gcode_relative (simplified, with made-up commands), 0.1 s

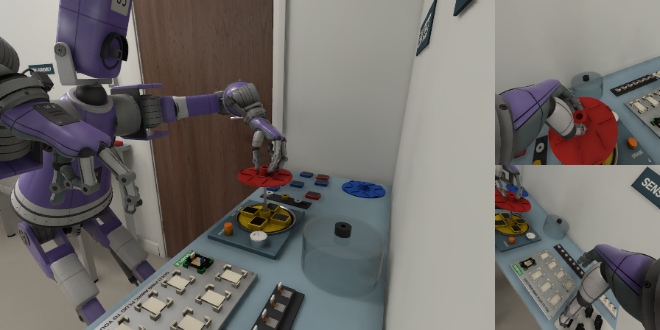R 447 -230 1033, -1 0 -100, 94 35 0, 96, tips 15 -12 123, 24 105 124, 6 106 125, -10 40 67. L 523 179 966, 2 -37 -93, -100 4 -4, 23, tips 14 -28 124, 24 -65 126, 6 -65 124, -10 -43 56. Base. Camera 802 -421 1193, -46 83 -31, 88 48 -2

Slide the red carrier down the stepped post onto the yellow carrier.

T2 G91 G1 X0.0 Y-0.2 Z-12.3 A0.0 B0.0 C0.0 S7.8
T2 M100 (thumb) 1.3 0.1 0.3
T2 M100 (ring) 0.0 -1.0 0.1
